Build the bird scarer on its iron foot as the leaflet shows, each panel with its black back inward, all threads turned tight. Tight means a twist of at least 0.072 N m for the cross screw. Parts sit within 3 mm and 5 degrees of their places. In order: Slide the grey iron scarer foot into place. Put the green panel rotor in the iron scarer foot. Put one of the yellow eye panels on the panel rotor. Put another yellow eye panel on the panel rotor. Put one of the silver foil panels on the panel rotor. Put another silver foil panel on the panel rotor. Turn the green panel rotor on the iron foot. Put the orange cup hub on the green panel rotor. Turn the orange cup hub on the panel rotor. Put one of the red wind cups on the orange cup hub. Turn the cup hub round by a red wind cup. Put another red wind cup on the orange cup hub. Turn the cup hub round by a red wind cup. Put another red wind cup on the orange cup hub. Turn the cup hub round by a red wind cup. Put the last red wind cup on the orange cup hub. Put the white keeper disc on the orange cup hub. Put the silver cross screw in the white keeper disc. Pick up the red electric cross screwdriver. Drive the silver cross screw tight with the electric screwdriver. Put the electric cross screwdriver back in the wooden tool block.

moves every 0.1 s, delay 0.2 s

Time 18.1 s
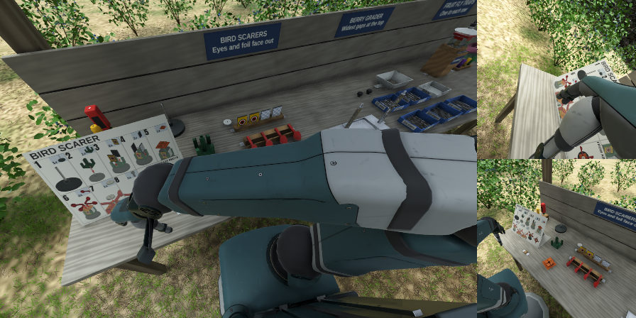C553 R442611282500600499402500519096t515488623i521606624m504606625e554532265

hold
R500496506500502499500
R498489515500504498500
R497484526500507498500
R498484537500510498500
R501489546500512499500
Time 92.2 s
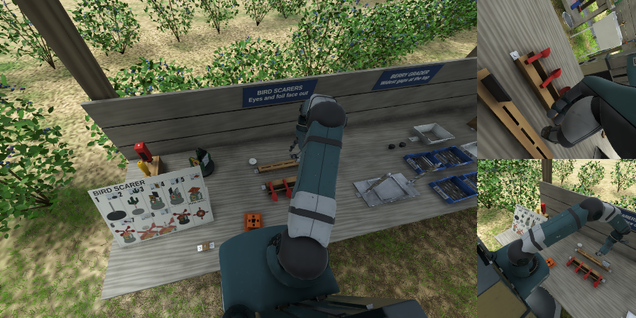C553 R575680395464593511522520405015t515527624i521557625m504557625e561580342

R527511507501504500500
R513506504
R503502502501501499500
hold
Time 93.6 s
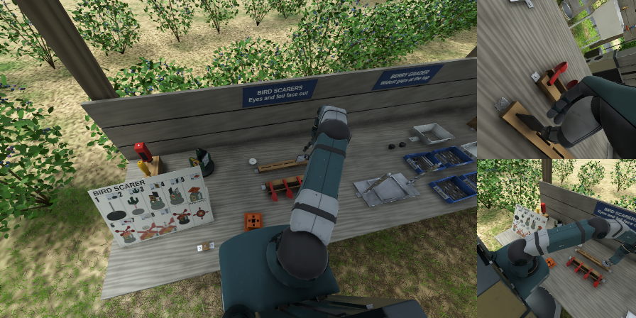C553 R594686400466592516512521403015t515527624i521557625m504557625e571595344

R500521501500499501500
R500520500
R500515500
R500510500
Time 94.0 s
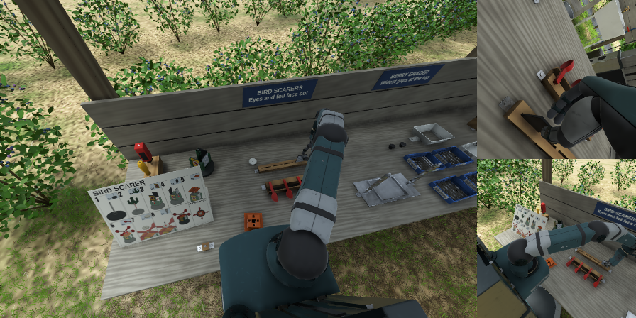C553 R594693400464592515513521403015t515527624i521557625m504557625e572600345

R500505500
hold
hold
Rt500505500i500492497m500493496
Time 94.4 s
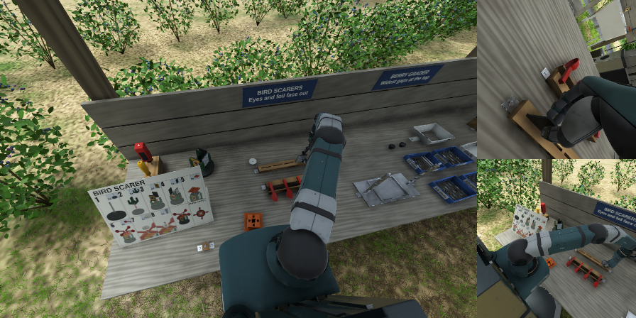C553 R594697400464592515513521403015t515527624i521557625m504557625e572603345

hold
Rt500506500i499493497m500493496
Rt500505500i499496498m501495497
Rt500504500m501496497
Rt500507499i500496498m501495496
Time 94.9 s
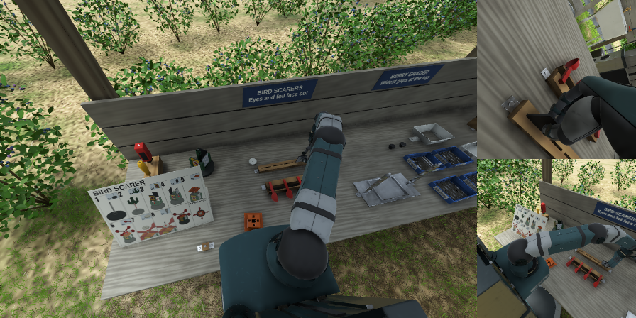C553 R594697400464592516513521403004t515531624i521550623m504551622e572603345

Rt500508499i500496498m500494496
Rt500510498i500495497m500493495
Rt500511497i500495497
Ri500494497
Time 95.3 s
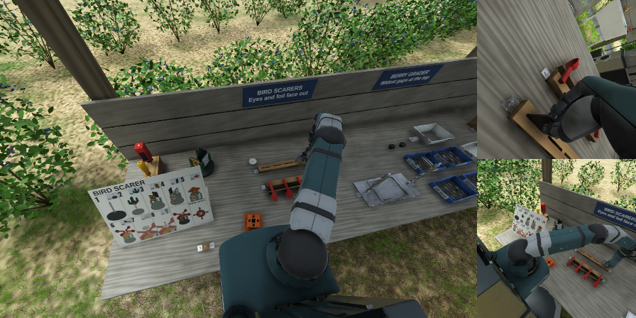C553 R594697400464592516513521403000t515533625i521548622m505548619e572603345

Rt501512496i499494497
hold
R500499500
R500492500
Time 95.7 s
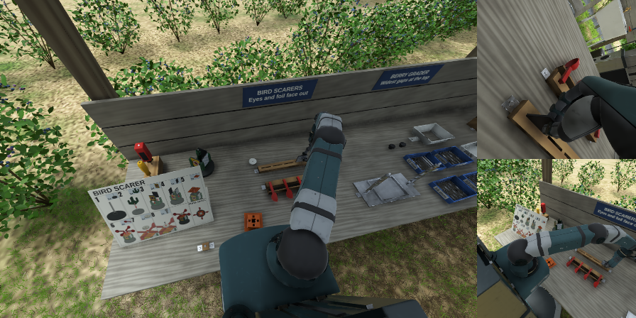C553 R594697400464592516513521403000t515533625i521546621m507547619e572603345

R500484500
R499479500
R497479500501499500500
R490484501503493502500
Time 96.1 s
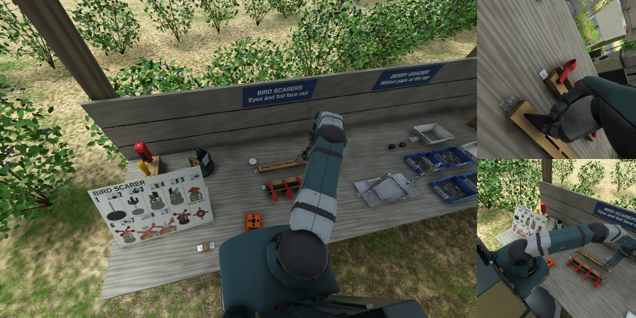C553 R594693400464592516513521403000t515532625i521546621m507547619e572601345

R480488502506486504500
R468488503509479505500
R460486504512474505500
R454484504513471505500
